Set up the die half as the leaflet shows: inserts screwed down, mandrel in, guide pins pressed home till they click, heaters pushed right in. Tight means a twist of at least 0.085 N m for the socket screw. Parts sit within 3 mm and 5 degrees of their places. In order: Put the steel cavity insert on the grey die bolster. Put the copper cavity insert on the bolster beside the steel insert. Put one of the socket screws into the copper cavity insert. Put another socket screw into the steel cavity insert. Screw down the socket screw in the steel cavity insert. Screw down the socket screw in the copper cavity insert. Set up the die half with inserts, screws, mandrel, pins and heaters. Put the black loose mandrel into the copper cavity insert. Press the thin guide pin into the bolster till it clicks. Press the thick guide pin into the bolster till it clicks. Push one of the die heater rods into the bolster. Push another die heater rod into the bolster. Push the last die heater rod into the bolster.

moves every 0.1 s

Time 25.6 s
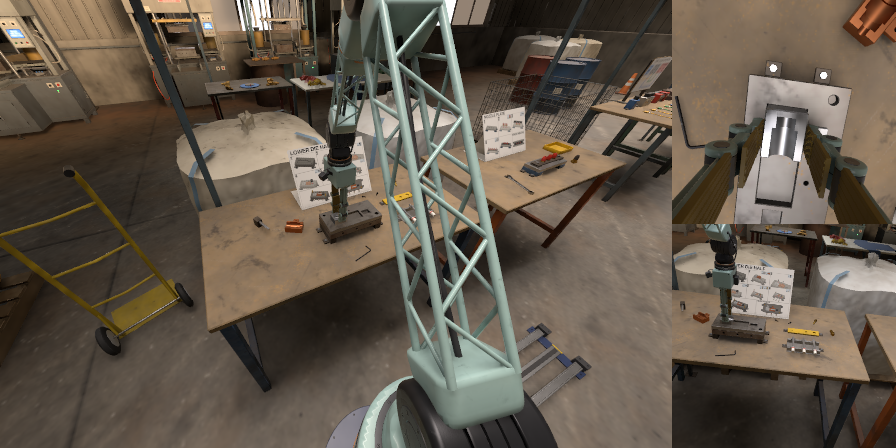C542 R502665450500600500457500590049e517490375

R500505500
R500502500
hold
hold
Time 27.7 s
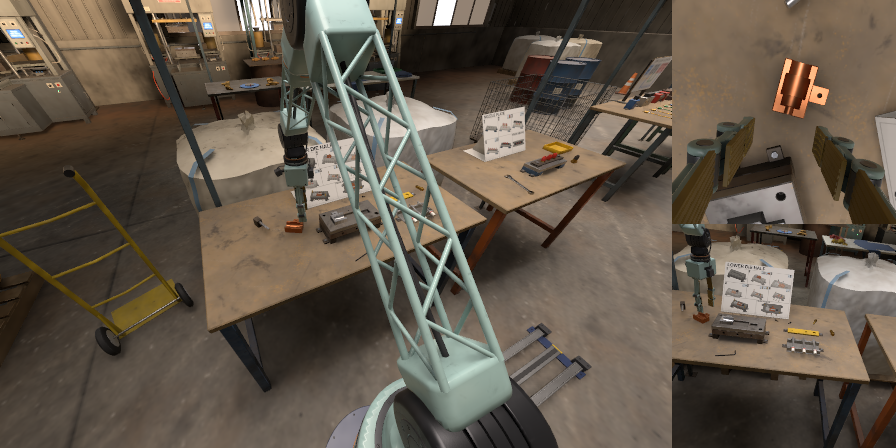C542 R459667454502600500497501600072e492500377

R464517504501510502500
R480519502501506502500
R492518501
R500511499
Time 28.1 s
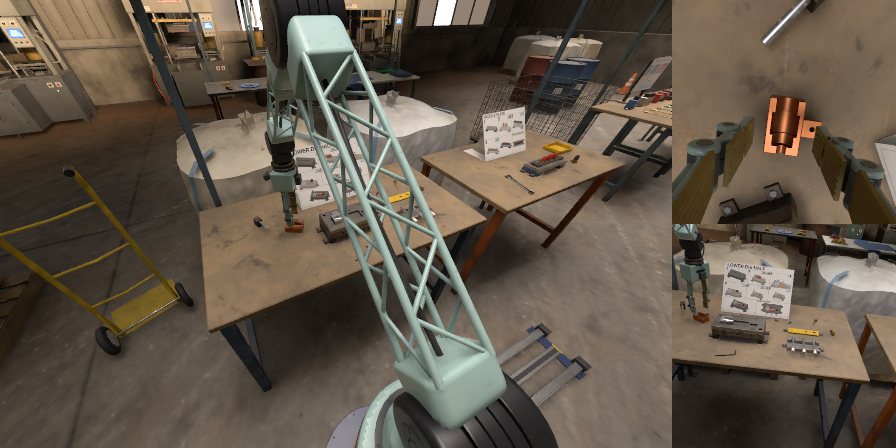C542 R449674455501600500507500600072e485507379

hold
R500499500
hold
R500502500500500500496
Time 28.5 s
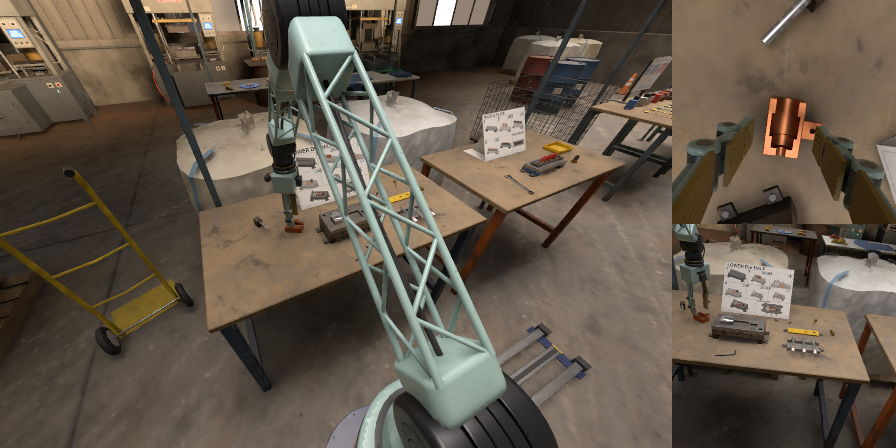C542 R449675455500600500507500600072e485507380

R501510500
R501518501
R501520501
R500516500
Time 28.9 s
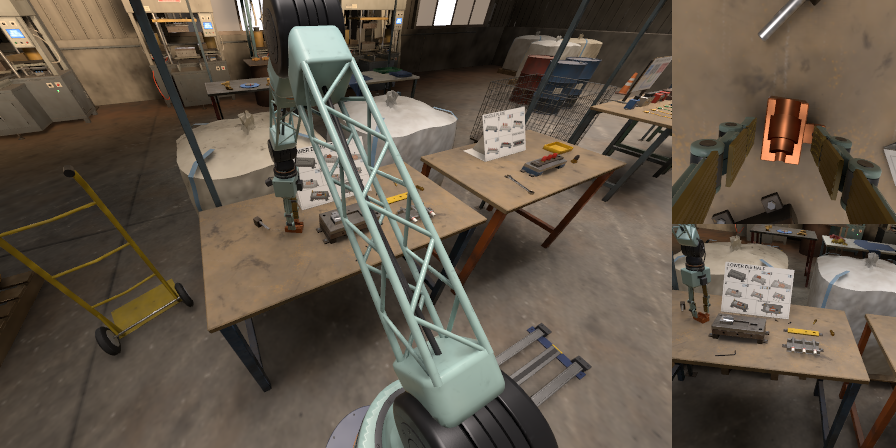C542 R450681455500600500507500600068e484511382

R500509500
R500505500
hold
R500500500500500500467
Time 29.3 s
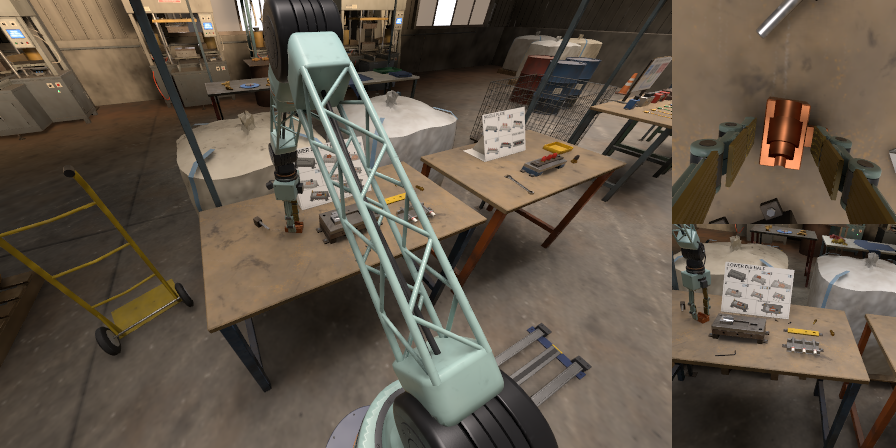C542 R450684455500600500507500600068e484512383

hold
hold
hold
hold
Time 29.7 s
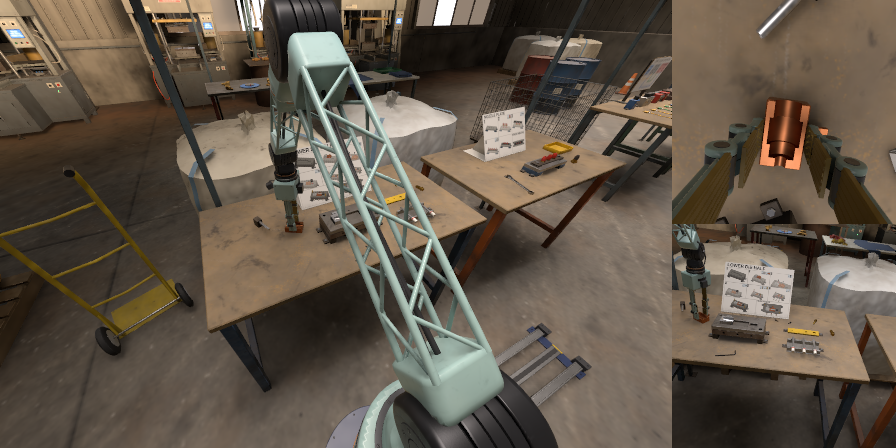C542 R450684455500600500507500600050e484512383

hold
hold
hold
R500488500
R500475500
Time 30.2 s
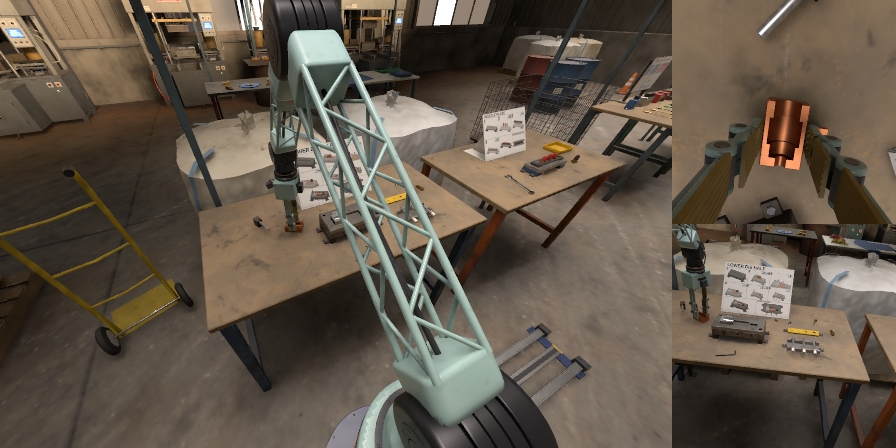C542 R450682455500600500507500600050e484512382

R501458500
R504448500
R515446500500497500500
R528451501500494500500
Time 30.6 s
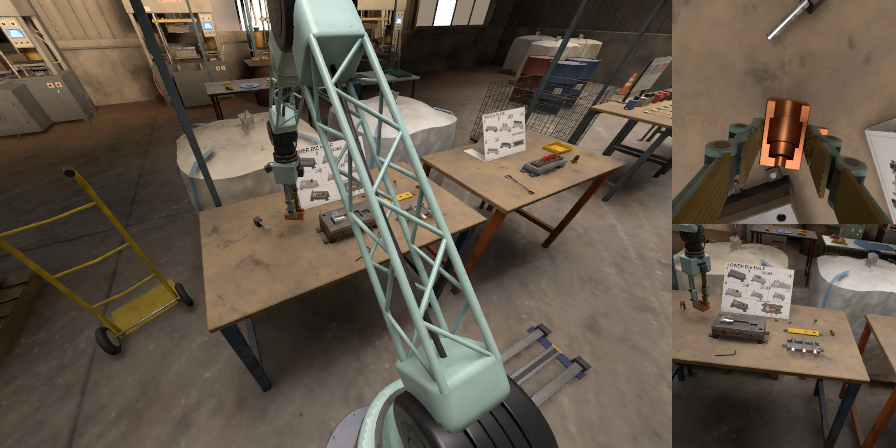C542 R454662455500600501504499600050e489500375

R541466502499491501500
R551477502499489500500
R556486502499488500500
R557488501500488499500
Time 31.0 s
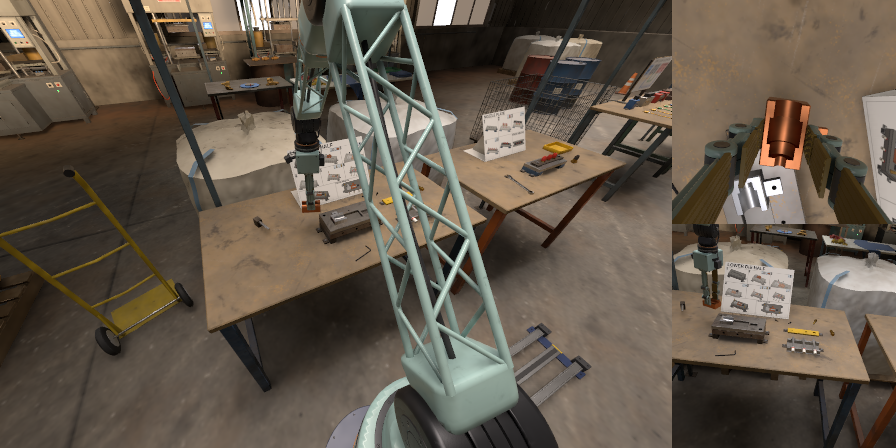C542 R474653456498600500488500599050e502491372

R557488501500488498500
R556488501500488498500
R556488502499488499500
R556489501499488499500
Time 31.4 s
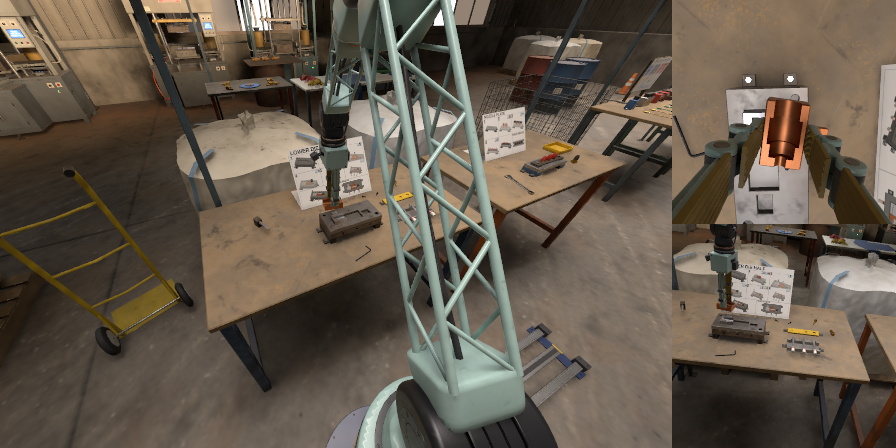C542 R498650457499600500470500595050e516486371

R555492502500489499500
R550495501501490498500
R537508501500492498500
R521519500500495498500
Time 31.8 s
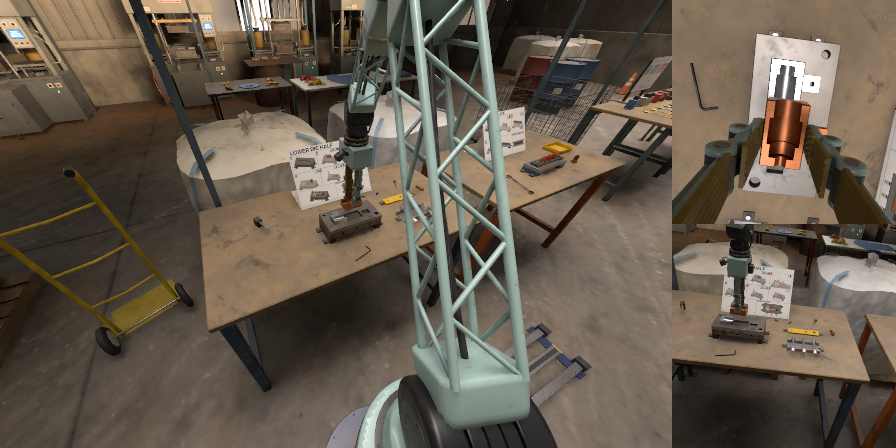C542 R516651457499600500457499590050e527484372

R509524500
R502518500
R499509500
hold
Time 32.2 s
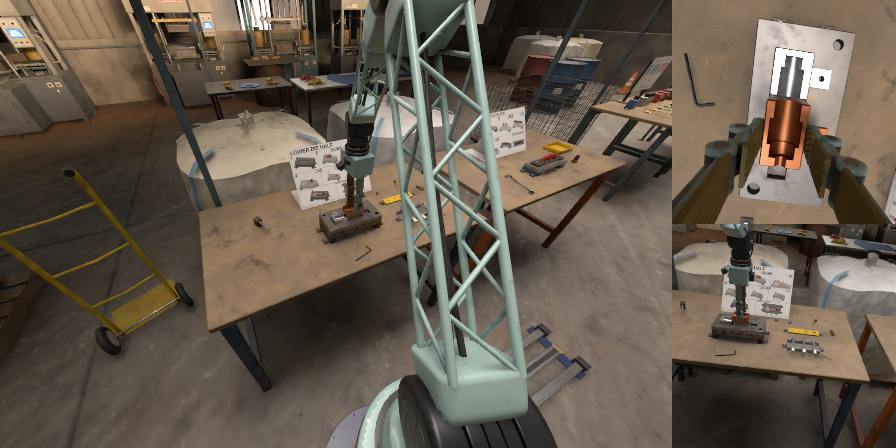C542 R518658457500600500456500590050e528489375

hold
hold
R500501500
R500504500
